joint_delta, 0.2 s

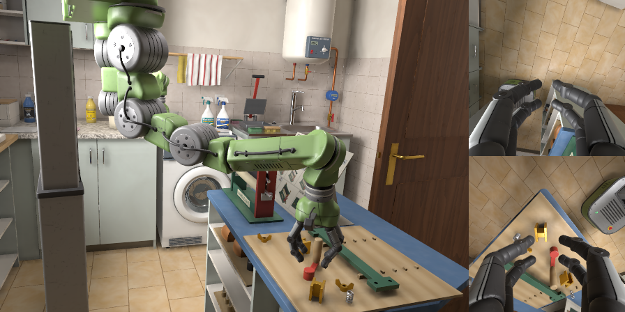R joints 51 2 59 39 143 126 -46, 397 -540 119, 11 8 -99, -67 74 -1, 38, tips 19 -27 147, 18 27 147, -18 27 147, -18 -27 147. L joints 58 0 72 40 121 146 -111, 316 604 196, 1 -1 -100, 99 11 1, 16, tips 18 16 147, 18 -16 147, -18 -16 147, -18 16 147. Torso joints 788. Base. Camera -116 -1155 524, 42 88 -23, 91 -42 6

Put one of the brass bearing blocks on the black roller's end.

R500509492494502497502500t500500500i500500500m500500500r500499500 L496496504502496502502500t500500500i500500500m500500500r500500500 B501499500
